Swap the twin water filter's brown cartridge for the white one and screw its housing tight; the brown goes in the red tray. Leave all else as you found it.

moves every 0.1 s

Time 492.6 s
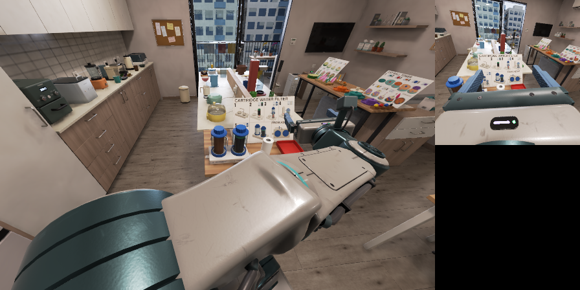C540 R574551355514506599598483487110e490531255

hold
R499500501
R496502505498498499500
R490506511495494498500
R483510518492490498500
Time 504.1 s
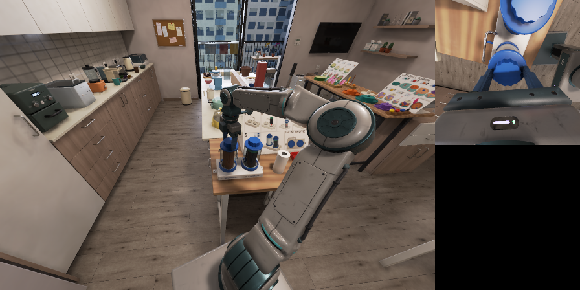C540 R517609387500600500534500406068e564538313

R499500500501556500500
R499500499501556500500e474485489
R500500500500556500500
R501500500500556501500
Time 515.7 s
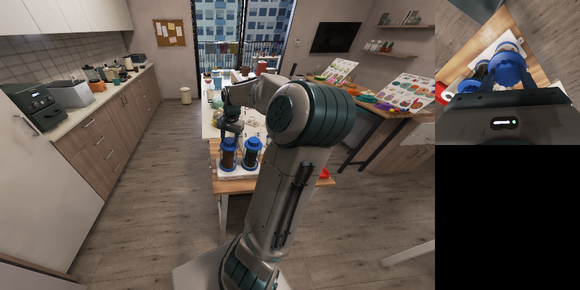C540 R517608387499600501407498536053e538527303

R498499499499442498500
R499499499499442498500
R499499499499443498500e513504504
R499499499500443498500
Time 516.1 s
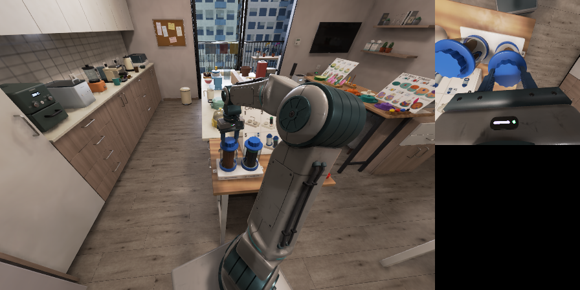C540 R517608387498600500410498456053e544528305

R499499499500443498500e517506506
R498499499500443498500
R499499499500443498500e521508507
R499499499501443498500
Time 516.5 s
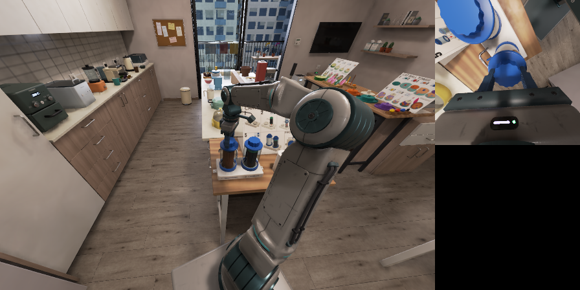C540 R517608387499600499470499405053e552532308

R499499499501443498500
R499498500501443499500e526515511
R499498500501443499500
R499498500501443499500
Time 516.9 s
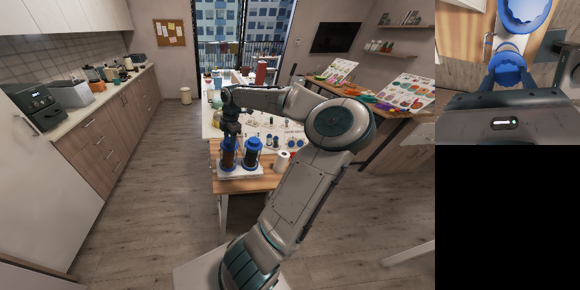C540 R517608387500600499549500413053e563538312

R499498500500443499500
R499497500500443499500e526523516
R499497500500443499500
R499496500500444499500
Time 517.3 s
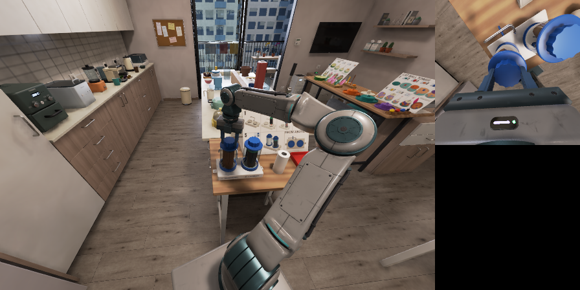C540 R517608387500600500597500477053e574547318

R499495500500444499500
R500494500500447499500
R500494500500466499500
R500494500500487499500
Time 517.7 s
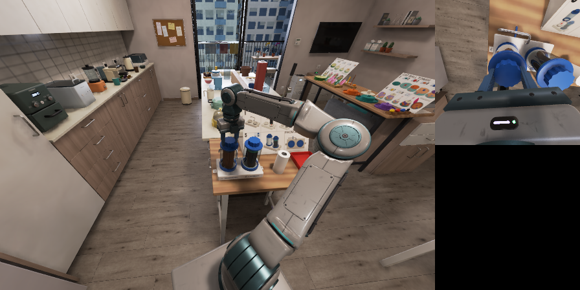C540 R517608387499600500593501536053e580556324

hold
hold
R499494500500500499515
hold
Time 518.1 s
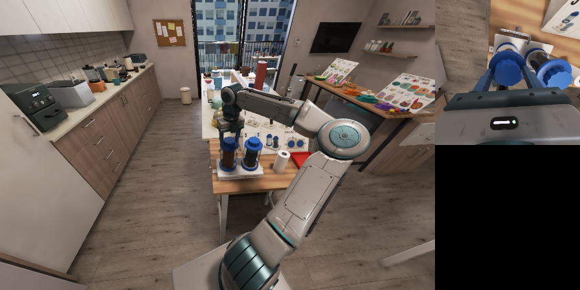C540 R517607387499600500593501536068e580556324

hold
hold
R501501500500503500500
R500501499500522500500e495493494
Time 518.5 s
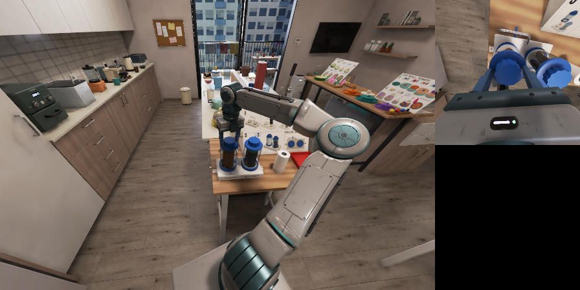C540 R517607387500600500595500532068e579555324

R500502499500543500500
R500502500500554500500
R500501500500556501500
R500501500501557501500
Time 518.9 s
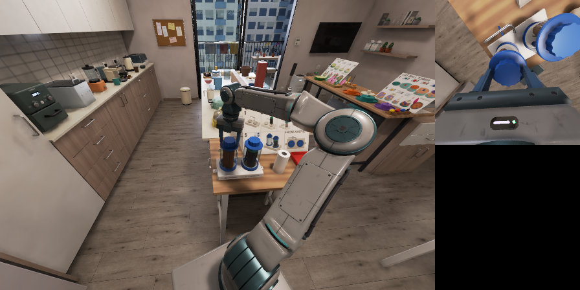C540 R517607387500600500590500456068e573546318

R500501500501557500500e478477485
R499500500500556500500
R499500500500556501500
R500500500501556500500
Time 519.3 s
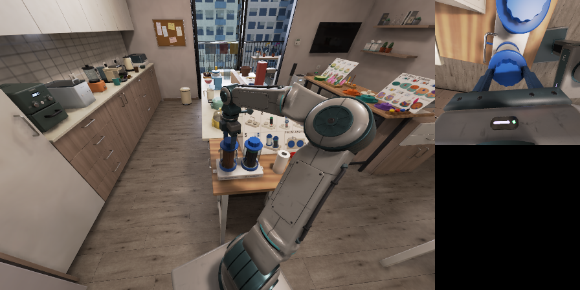C540 R517607387500600500528500404068e563537312

R500500499501556500500
R500500500500556500500e475487490
R500500500500556501500
R500500500501556500500
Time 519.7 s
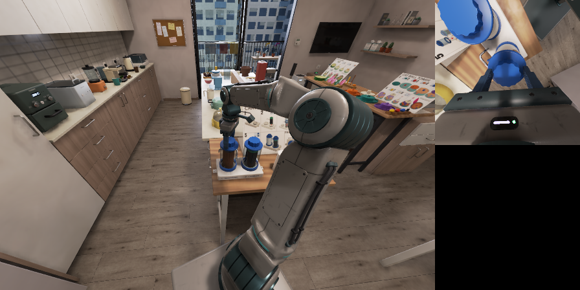C540 R517607387500600500449500414068e551531307

R500500499501556500500e479492493
R499500500501556500500
R501500500500557501500
R500500500500557500500
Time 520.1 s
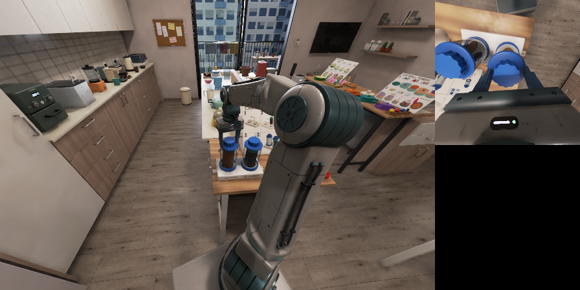C540 R517607387500600500402500479068e543528305

R500500500501556500500e489498498
R500500500501556500500
R500500500501556501500
R499500500500556500500
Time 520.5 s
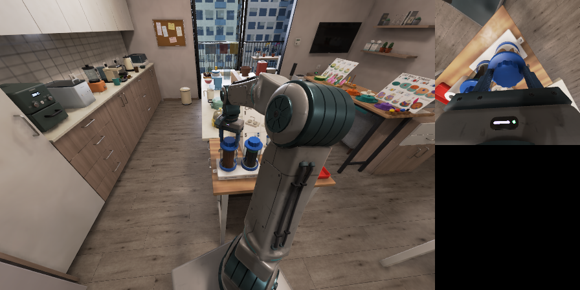C540 R517607387500600500418500557068e538527304

R500500500500556500500
R501499500501557500500
R500500500501557500500e496499498
R500500500500556500500
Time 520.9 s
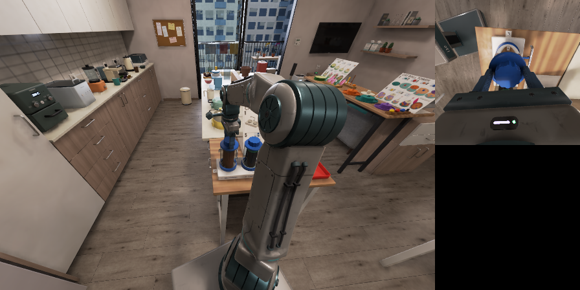C540 R517607387500600500486500599068e535526303

R501500500500556500500
R500500500501556500500
R499500499501553500500
R500500500501534500500
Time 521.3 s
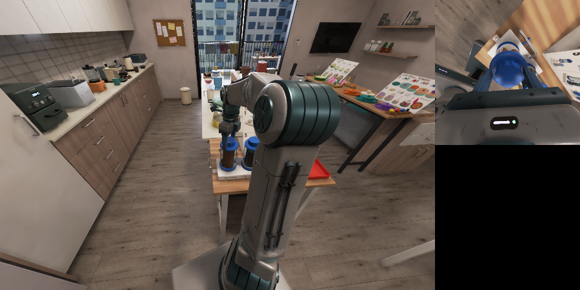C540 R517607387500600500559500581068e532526303

R501500500500513500500
hold
R500500500500500500460
R500500500500500500460
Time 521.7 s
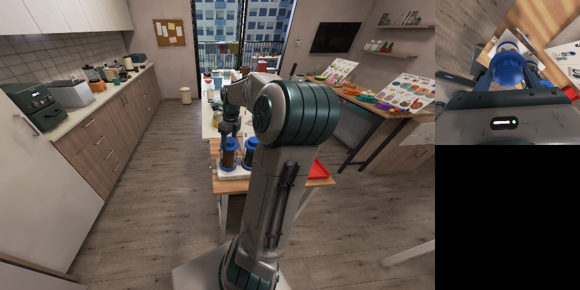C540 R517607387500600500563500578055e532526303

R500500500500499500460
R499500499500499500490
R499500499500496500490
R499499499500478500490
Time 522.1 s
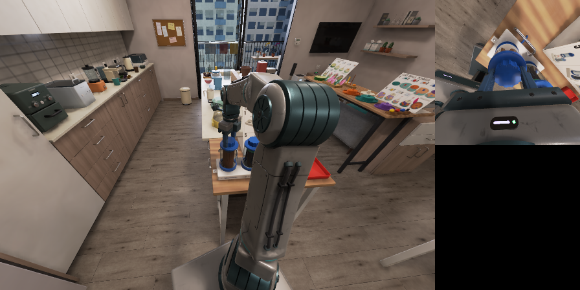C540 R517607387500600500559500581053e532526303

R499499499499458500500e506500500
R499499499499447500500
R499499499499445500500
R499499499499445500500
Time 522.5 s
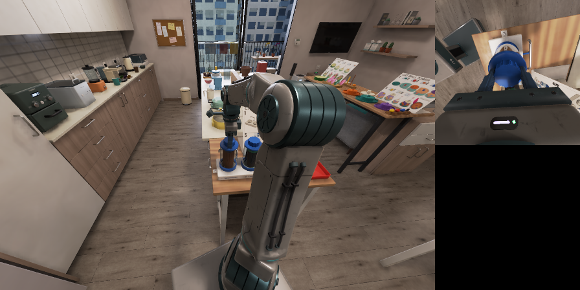C540 R517607387500600501488499599053e534526303

R499499499499446499500e508502502
R499499499499446499500
R499499499499445499500
R499499499498445499500
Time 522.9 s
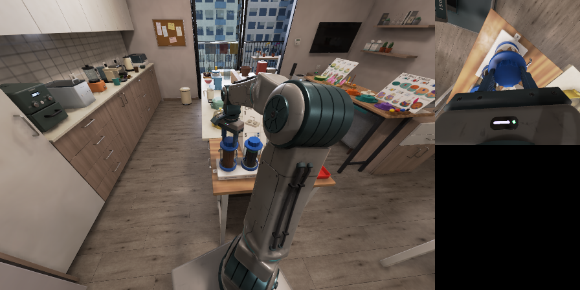C540 R517607387499600501421499561053e537527303

R499499499499446498500e511502505
R499499500499446498500
R501500500499446500500
R501500500499446500500
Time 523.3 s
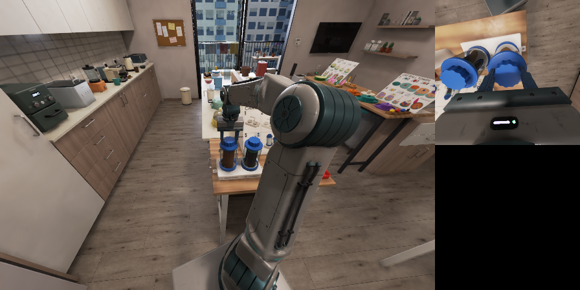C540 R517607387500600500401500487053e541528304

R500499499499446499500e514504504
R500499500499446499500
R501499500499446500500
R501499500499446500500
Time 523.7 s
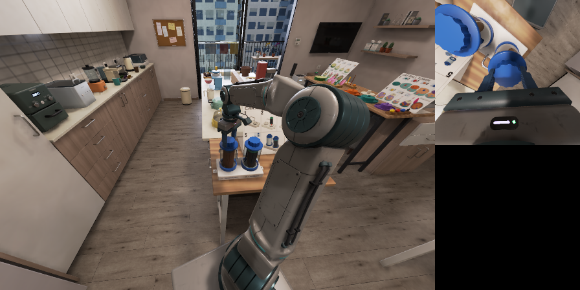C540 R517607387500600500440500420053e548530306

R500499500500446499500e521509506
R500499500500446499500
R501499500500446500500
R501499501500446500500
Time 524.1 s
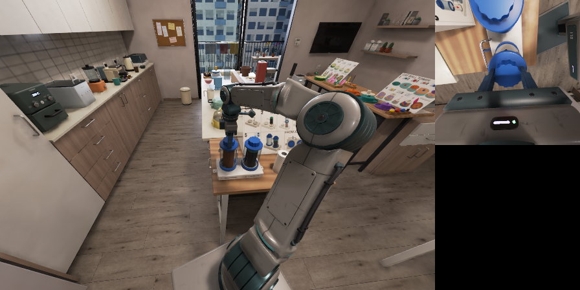C540 R517607387500600500515500401053e557534309

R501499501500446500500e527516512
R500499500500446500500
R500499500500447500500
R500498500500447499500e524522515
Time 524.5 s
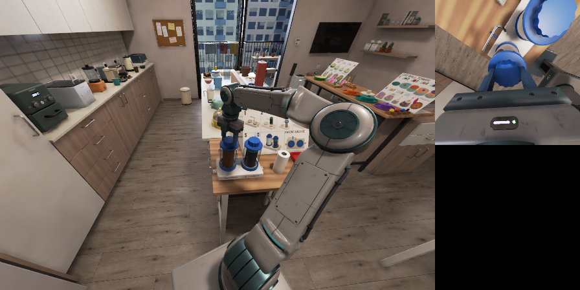C540 R517607387500600500580500440053e568541315

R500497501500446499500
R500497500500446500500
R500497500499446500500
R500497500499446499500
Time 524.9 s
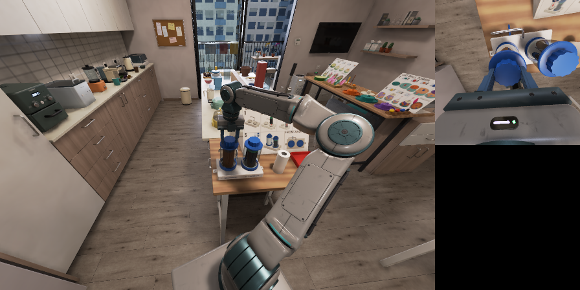C540 R517605387500600500599500515054e576551321

R500498500500450499460
R500499500500468500460
R500499500500488500460
R500499500500497500490
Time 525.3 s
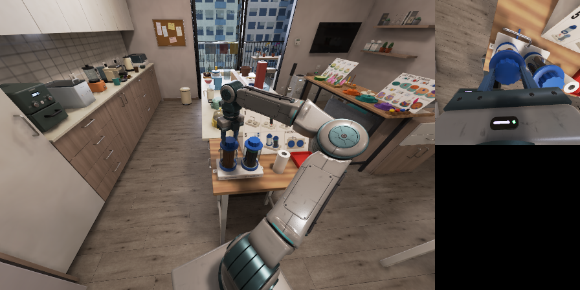C540 R517605387500600500586500550054e580557325

R500499499500499500490
R500499499500499500490
hold
hold
R500499499500499500514
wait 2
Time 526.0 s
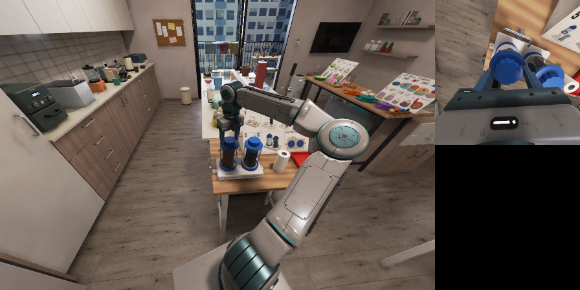C540 R517605387500600500586500551068e580556325

hold
R500501501499511500500
R500502500500532500500e493488493
R499502500500548500500
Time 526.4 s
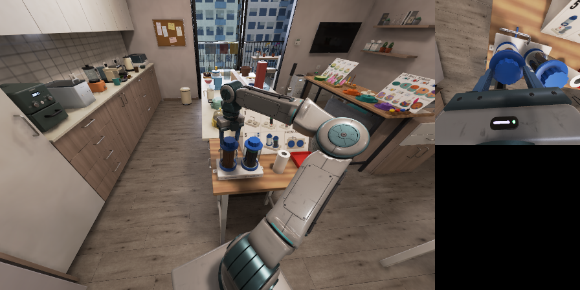C540 R517605387500600500595500532068e579554324

R500502499500553501500
R500502500501554501500
R500502500501554500500
R499501500500553500500
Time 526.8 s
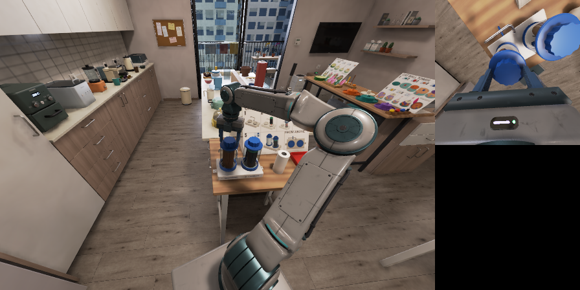C540 R517606387500600500590500456068e571544317

R499502500500553501500
R500502500501554500500e477482487
R501501499501554500500
R500501499500553500500
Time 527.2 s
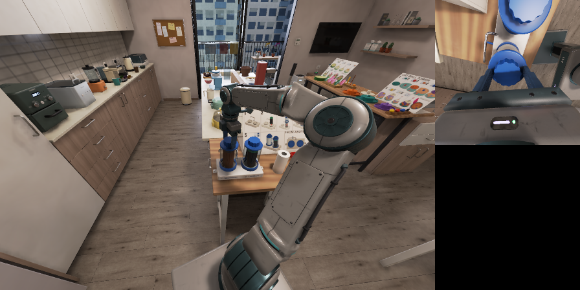C540 R517607387500600500532500405068e561536311

R500501500500553501500
R499500500501554501500
R500500500501554500500e478490492
R500500500500553500500
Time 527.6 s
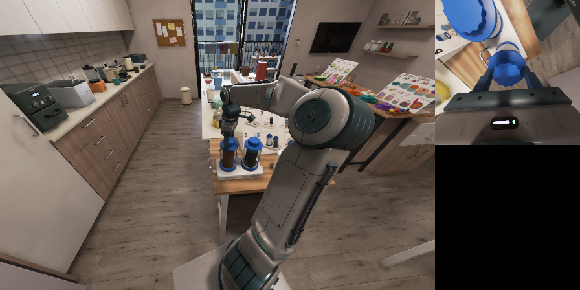C540 R517607387500600500456500410068e551531307

R500500500500553500500
R500500500500554500500
R499500499501554500500e486496496
R500500500501554500500
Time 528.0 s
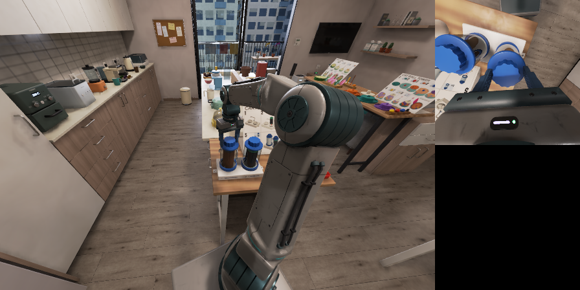C540 R517607387500600500405500468068e543528305

R501500500501554500500
R500500500501553501500
R500500500500553501500
R500500500500554500500
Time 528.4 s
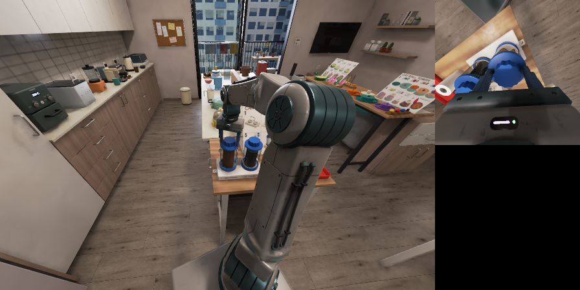C540 R517607387500600500410500543068e538527304

R500500500500554500500e494499499
R500500500501554500500
R501500500501554500500
R499500500501542500500
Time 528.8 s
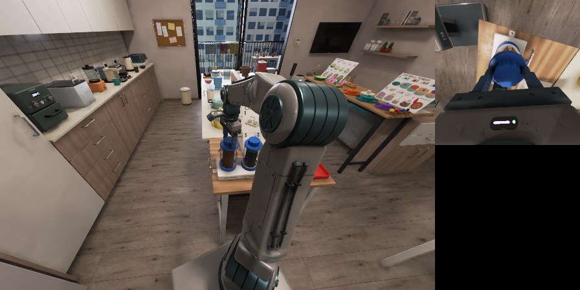C540 R517607387500600500468500595068e535526303

R499499500500521500500
hold
R501500500
R500500500500500500460
